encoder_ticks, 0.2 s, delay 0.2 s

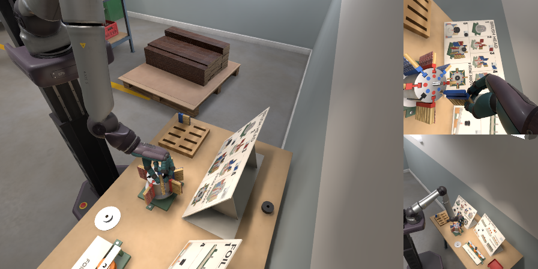R joints -5 62 -15 106 -49 -46 -17, 579 5 1033, 45 -21 -87, 47 88 3, 7, tips 15 36 124, 23 58 125, 6 58 125, -10 43 56, -22 41 51. Torso joints 967. Base. Camera 925 -215 1625, -46 54 -71, 74 67 3
1996,2748,1874,3256,1495,1524,1858,7,15,36,124,23,58,125,6,58,125,-10,43,56,-22,41,51,967,0,0,2048

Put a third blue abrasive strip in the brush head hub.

2002,2771,1877,3246,1499,1510,1851,0,16,56,117,22,48,122,6,49,120,-10,43,56,-21,41,51,967,0,0,2048
